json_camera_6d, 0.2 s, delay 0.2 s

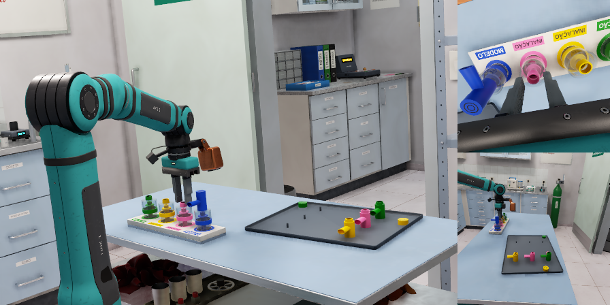R -129 131 1823, 8 98 17, -70 -7 71, 32. Camera 530, -8 -98 -17
{"arm": {"position": [-0.129, 0.131, 1.823], "rotation": [-0.710, 0.178, -0.681, -0.700, -0.068, 0.711], "gripper": 0.032}}

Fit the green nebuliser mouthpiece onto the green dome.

{"arm": {"position": [-0.057, 0.085, 1.829], "rotation": [-0.710, 0.179, -0.681, -0.700, -0.069, 0.711], "gripper": 0.040}}
